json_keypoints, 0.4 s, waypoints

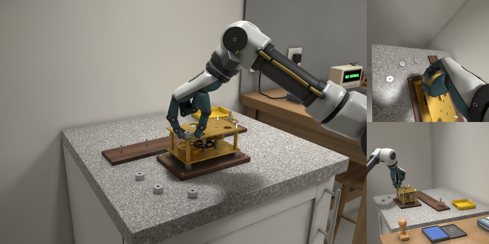R 506 -291 974, -1 1 -100, 95 30 0, 19, tips 15 30 124, 24 64 126, 6 64 125, -10 41 57, -22 41 52. Base. Camera 198 306 1227, 45 -83 -32, -88 -48 0
{"arm": {"points": [507.1, -291.4, 1094.4, 487.7, -296.7, 974.5, 525.1, -284.9, 974.3], "thumb": [14.8, 29.9, 124.0], "index": [23.6, 64.4, 125.7], "middle": [6.3, 64.0, 125.3], "ring": [-9.7, 40.5, 57.2], "little": [-22.1, 40.6, 52.0]}, "base": [0.0, 0.0, 0.000]}

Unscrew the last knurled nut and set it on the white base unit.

{"arm": {"points": [507.2, -290.6, 1094.5, 489.9, -278.3, 974.6, 523.8, -301.8, 974.4], "thumb": [14.8, 29.6, 124.0], "index": [23.6, 65.4, 125.7], "middle": [6.3, 65.1, 125.4], "ring": [-9.7, 40.0, 63.0], "little": [-21.1, 39.6, 57.0]}}
